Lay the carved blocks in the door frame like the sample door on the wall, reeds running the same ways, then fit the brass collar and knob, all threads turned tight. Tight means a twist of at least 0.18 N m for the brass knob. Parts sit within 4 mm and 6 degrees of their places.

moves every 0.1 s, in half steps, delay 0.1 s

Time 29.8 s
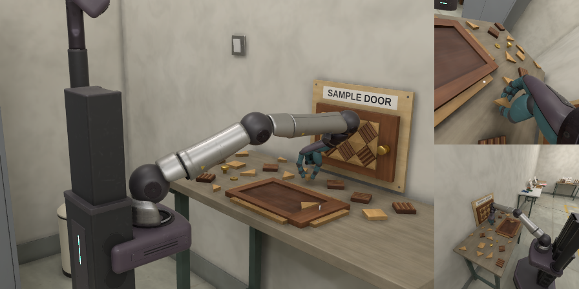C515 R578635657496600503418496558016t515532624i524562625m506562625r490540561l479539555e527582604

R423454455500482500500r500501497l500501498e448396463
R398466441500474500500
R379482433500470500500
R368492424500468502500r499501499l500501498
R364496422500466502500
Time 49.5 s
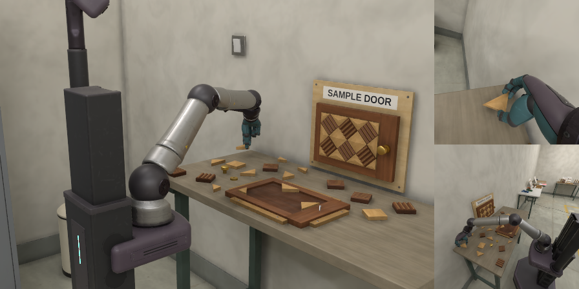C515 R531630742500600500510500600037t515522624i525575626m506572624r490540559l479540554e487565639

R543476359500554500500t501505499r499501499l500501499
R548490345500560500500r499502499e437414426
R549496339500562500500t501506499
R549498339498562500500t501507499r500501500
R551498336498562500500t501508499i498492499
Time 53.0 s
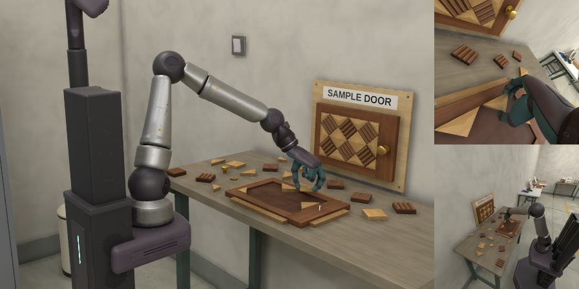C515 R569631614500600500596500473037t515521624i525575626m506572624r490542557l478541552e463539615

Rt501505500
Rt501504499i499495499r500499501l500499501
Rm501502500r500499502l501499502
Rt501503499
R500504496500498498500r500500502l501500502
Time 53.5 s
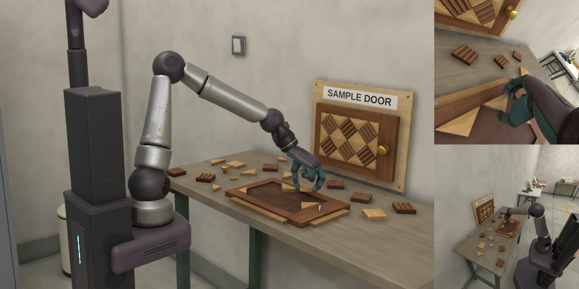C515 R569631615500600500596500473038t515521624i525575626m506572625r490542559l479540553e463539615

R502514496500496498500t500504500i498494499m501501500l500500501
R501522494500494498500t500506499i498493499m501500500
R502526496t500507499r500500499l500500499
R502522496r500500498
R502514502t501506499i498494499l500501498
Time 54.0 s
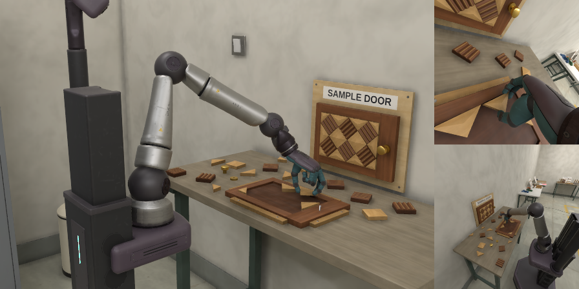C515 R569635614501600500597499476038t515521624i525575626m506572625r490542560l478540554e465539616

R504506502t501503500i499497500r500500499l501500500
Rt501500500i500499500m500499500r500500501l500500501
Rt500498500i500502500m500502500
Rt500496500i500504500m500505500
Rt500493500i499507500m500509501r500500502l500500501
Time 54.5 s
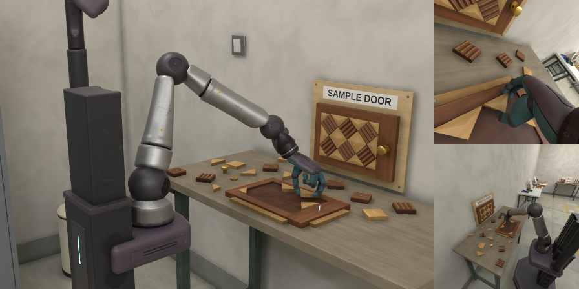C515 R570636615501600500597499476040t515519624i525576626m506572625r490542559l478541554e466540616

Ri499506500m501510501l500500502
Ri499505499m501508500r500500502
Ri499503499m501503500r500500502
Ri500500499m500499500r500500502l500500502
R498496498i500498500r500500502
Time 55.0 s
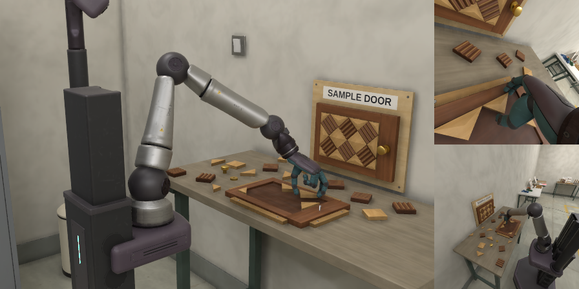C515 R570636615501600500597499476056t515513624i523583625m507583625r490542562l478541556e466540616

Rr500500502
Rl501500501
R500498498
R500498498r500499501
Rl500499501
Rr500499501
Rr500499501
R500486498l501499501
R500464498
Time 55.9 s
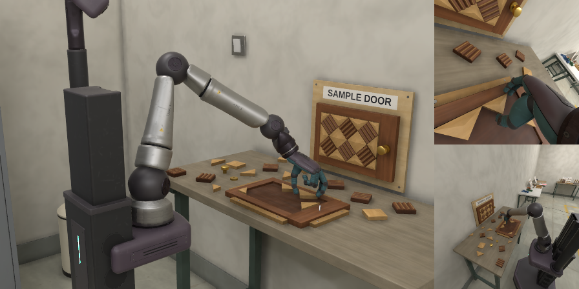C515 R570636615501600500597499476054t515512624i524581625m506581625r490540565l478540559e466539616

R499450506t500502500i500499500m500499500
R496448520t500507499i500497500m500497499r500500499l500500499
R492462547t500502500i500499500m500499500r500501500l500501500
R489476577t500507499i500496500m500496499r500500499l500500499
R484490608t500501500i500499500m500499500r500500501l500500501
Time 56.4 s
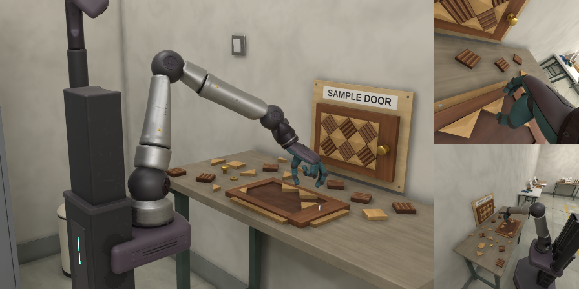C515 R570628618501600500597499476048t515517624i524579625m506579625r490540565l479539559e462538615

R481496634500502500500t500506500i500497500m500497500r500500499l500500499
R478498653t500500501i500499500m500500501r500500501l500500501
R477498661t500505500i500496500m500497500r500500499l501500499
R479504657t499497500i500499500m500499500r500500501l501500501
R480512645
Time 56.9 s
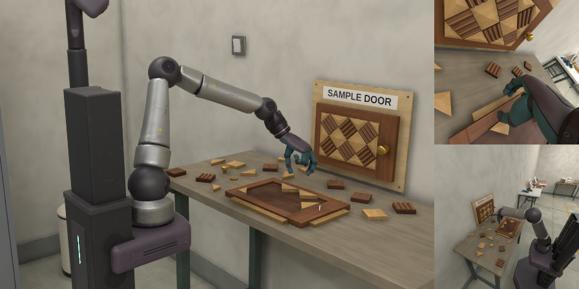C515 R567627644501600500597499475042t516520624i524576625m506577625r490540566l478539559e458544627

R482520624500500502500m500501500
R486526602i500501500
R489526575
R493522551
R495514531
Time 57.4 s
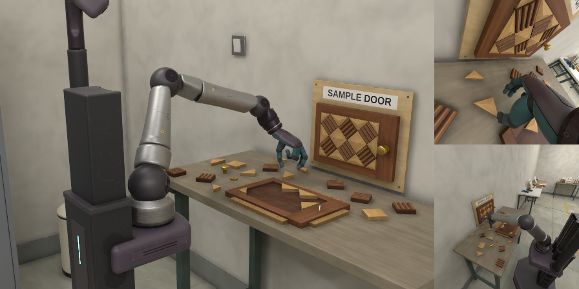C515 R564630669500600499597500475044t515517624i524576625m506577625r490540566l479539560e458554639

R497506514502500500500
hold
R500500500
hold
hold
hold
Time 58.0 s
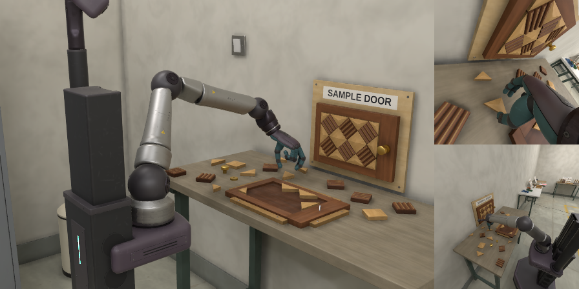C515 R563632673500600500597500475044t515517624i524576625m506577625r490540566l479539560e459556641

R500514498
R502528498t500504500i500496500m500496500
R502538498i500498500m500498500r500500499l500500499
R500538498i500497500m500497500l500500499
R500528496t500504500i500498500m500498500
R500518496i500496500m500496500l500500501
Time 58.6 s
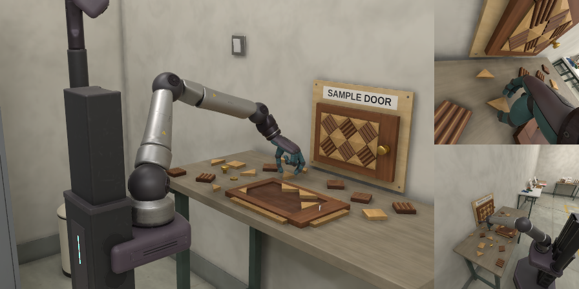C515 R564638673500600500597500475038t515521624i524574625m506574625r490540566l479539559e459558642

Rt500503500i500496500m500496500r500500501l500500501
R500502498t500503500i500496500m500496500
Rt500503500i500496500m500496500
Rt500502500i500499500m500499500
Rt501508498i500497499m500497499r500500498l500500498
Rt501514497i499495499m500495498r500500497l501500497
Rt501515496i499494498m500494497
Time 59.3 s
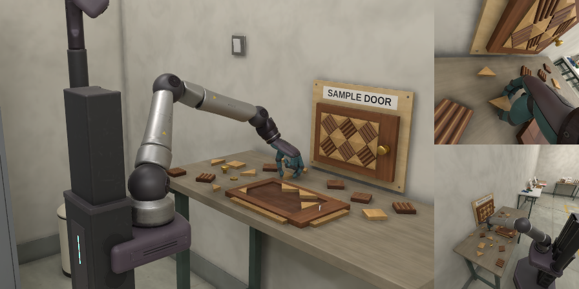C515 R564640673500600500597500475030t515524624i524569625m506569625r490540566l479539560e459558643

R500494498t501515497i499492499m500492498r500500497l501501497
R500476498r500500497
R498454496500502500500l500500498
R490442483500506500500i499492498r500500497l500500498
R477442468500514500500
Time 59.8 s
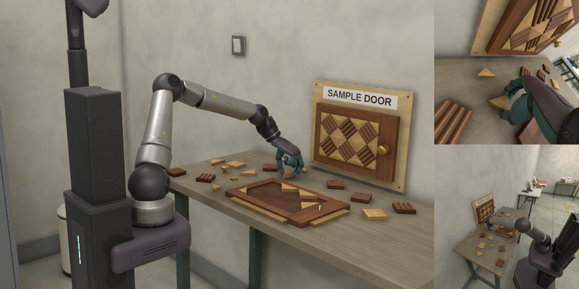C515 R564637673500600500597500475027t515526624i524568626m506568625r490540561l479540555e459557642

R458450442500526500500t501512497i499494498m500494498r500500497l500501498e452478482
R440458417500538500500t501511497m500495498r500501497l500501498
R422472393500552500500t501510497l500501498
R408486374500560500500t501511497l500501498
R406498372500562500500t501513497m500494498r499501499
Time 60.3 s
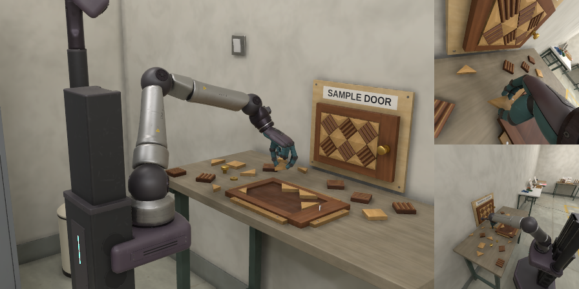C515 R555628662500600500590500457028t515526624i524568625m506568625r490541557l479541552e449552638

R410504380500558502500t501515497i498493499
R426512399498548502500m500493498r499501499
R440518417498538502500r500502499
R458520440498528500500t501514496
R472516458498518500500t501512497i499493498m500494498
